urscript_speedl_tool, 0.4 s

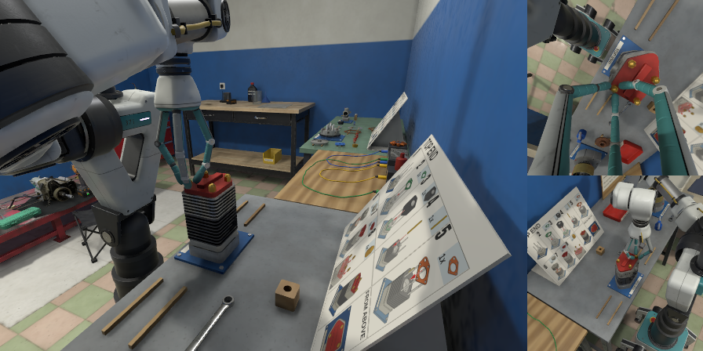R -158 205 509, 0 100 0, 93 0 -37, 18, tips 0 -16 199, 13 7 199, -13 8 199. Camera 392, -1 36 93, 100 2 0

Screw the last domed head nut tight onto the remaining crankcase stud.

speedl(in_tool([-0.001, -0.001, 0.003, 0.00, 0.00, -0.07]), a=5)
rq_move(229)
set_thumb([0.000, 0.000, 0.000])
set_index([0.000, 0.000, 0.000])
set_middle([0.000, 0.000, 0.000])
